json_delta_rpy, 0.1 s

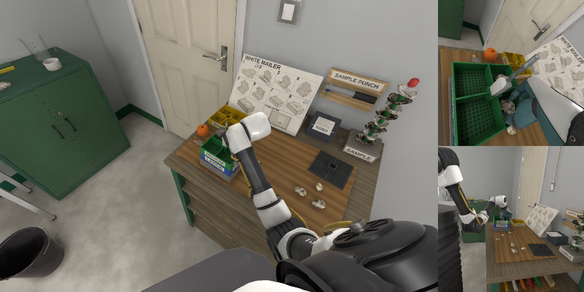R 497 -313 106, -2 1 -100, 96 -28 -2, 17, tips 15 23 125, 15 66 126, 7 45 62, -11 42 56, -22 42 51. Base. Head -24 49. Camera 63 -35 694, 60 -27 -76, -41 -91 0

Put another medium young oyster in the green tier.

{"arm": {"grip": 0.23, "thumb": {"thumb_x": 0.0, "thumb_y": -2.4, "thumb_z": 0.0}, "index": {"index_x": 0.1, "index_y": 2.5, "index_z": 0.1}}}
